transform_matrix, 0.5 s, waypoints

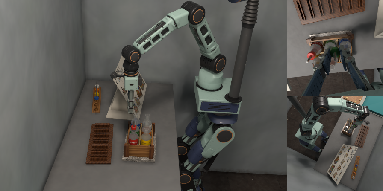R 448 310 228, -1 0 -100, 15 -99 0, 24. Base. Camera 347 1666 1110, 3 -86 -51, -100 -5 4
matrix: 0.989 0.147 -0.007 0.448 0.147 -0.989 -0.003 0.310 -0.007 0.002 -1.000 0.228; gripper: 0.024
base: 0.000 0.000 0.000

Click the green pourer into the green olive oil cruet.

matrix: 0.970 0.244 -0.012 0.424 0.244 -0.970 0.001 0.332 -0.011 -0.004 -1.000 0.214; gripper: 0.000
base: 0.000 0.000 -0.001
